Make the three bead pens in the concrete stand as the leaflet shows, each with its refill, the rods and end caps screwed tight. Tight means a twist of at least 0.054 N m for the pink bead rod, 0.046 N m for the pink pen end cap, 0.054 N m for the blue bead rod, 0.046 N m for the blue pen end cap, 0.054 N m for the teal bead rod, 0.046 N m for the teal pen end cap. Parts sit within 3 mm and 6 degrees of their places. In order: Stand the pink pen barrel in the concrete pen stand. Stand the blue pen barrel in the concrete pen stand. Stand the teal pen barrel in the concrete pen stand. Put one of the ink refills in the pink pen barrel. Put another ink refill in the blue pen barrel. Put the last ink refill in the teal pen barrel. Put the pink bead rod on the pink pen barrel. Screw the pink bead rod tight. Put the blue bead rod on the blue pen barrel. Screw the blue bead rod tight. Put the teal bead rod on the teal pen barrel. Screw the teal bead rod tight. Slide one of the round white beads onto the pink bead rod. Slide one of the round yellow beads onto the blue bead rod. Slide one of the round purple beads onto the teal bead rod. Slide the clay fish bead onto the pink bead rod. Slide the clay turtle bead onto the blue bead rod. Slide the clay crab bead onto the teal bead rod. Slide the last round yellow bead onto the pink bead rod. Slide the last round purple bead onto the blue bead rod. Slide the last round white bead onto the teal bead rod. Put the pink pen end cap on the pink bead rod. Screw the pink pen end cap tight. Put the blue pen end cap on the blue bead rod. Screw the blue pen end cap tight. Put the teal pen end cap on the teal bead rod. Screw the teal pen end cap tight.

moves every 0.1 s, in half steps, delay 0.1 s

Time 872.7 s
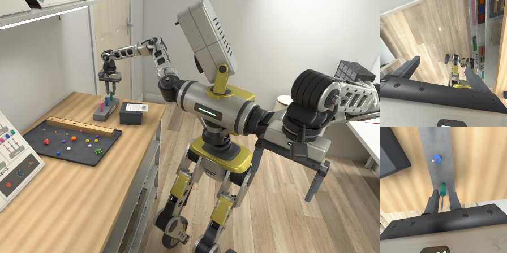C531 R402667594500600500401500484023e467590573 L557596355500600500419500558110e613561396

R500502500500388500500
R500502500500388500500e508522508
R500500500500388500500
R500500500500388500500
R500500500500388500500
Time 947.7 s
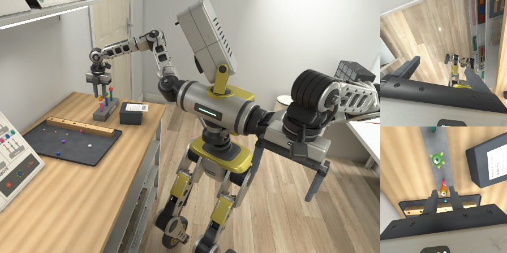C531 R398656559500600500600500492028e466580569 L557596355500600500419500558110e612561396

hold
R500490500
R500472500
R497456495e508494500
R494450483
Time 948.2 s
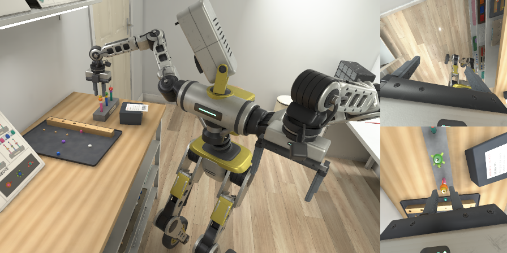C531 R398651559500600500600500492028e467579569 L557596355500600500419500558110e612561396

R485468460
R475502436
R467530417
R463544410500502500500
R464546408
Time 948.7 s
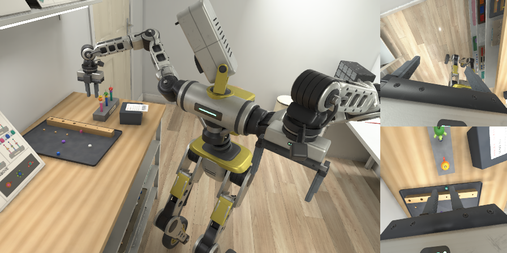C531 R391652542500600500600500491028e457579564 L557596355500600500419500558110e613561396

R464546408
R463544408
R463544410498502500500
R463546410
R463546408
